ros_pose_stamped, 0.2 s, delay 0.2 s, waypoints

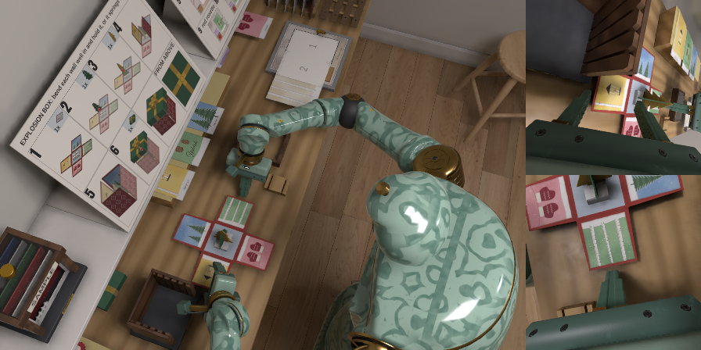R 552 -110 827, -4 37 -93, 100 9 0, 0. L 509 155 852, 47 -47 -74, 8 -82 57, 72. Base. Camera 272 429 2077, 18 -43 -88, -91 -42 2
right_pose: {position: {x: 0.5522, y: -0.1098, z: 0.8267}, orientation: {x: -0.661, y: -0.726, z: -0.128, w: 0.141}}
right_gripper: {position: 0.0000}
left_pose: {position: {x: 0.5095, y: 0.1554, z: 0.8523}, orientation: {x: 0.927, y: 0.110, z: 0.220, w: 0.282}}
left_gripper: {position: 0.0720}
base: {forward: 0.0000, left: 0.0000, turn_left: 0.000}

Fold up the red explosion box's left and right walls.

right_pose: {position: {x: 0.5513, y: -0.1013, z: 0.8155}, orientation: {x: -0.661, y: -0.726, z: -0.130, w: 0.138}}
left_pose: {position: {x: 0.5096, y: 0.1436, z: 0.8396}, orientation: {x: 0.927, y: 0.112, z: 0.223, w: 0.280}}
base: {forward: -0.0001, left: 0.0003, turn_left: 0.000}
